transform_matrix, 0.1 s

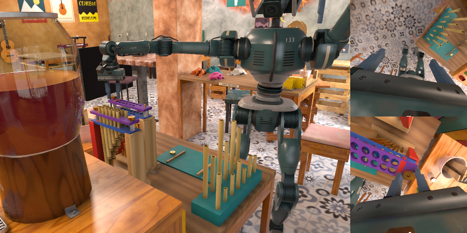R 411 -678 308, 0 0 -100, 25 -97 0, 32. L 492 162 612, 0 0 -100, 0 -100 0, 110. Base. Camera 1423 -69 615, -90 -28 -34, -29 96 -2
right matrix: 0.968 0.250 0.001 0.411 0.250 -0.968 -0.003 -0.678 0.000 0.003 -1.000 0.308; gripper: 0.032
left matrix: 1.000 0.000 0.000 0.492 0.000 -1.000 0.000 0.162 0.000 0.000 -1.000 0.612; gripper: 0.110
base: 0.000 0.000 0.000

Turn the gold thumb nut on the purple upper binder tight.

right matrix: 0.754 0.657 -0.003 0.411 0.657 -0.754 -0.002 -0.678 -0.003 0.000 -1.000 0.308
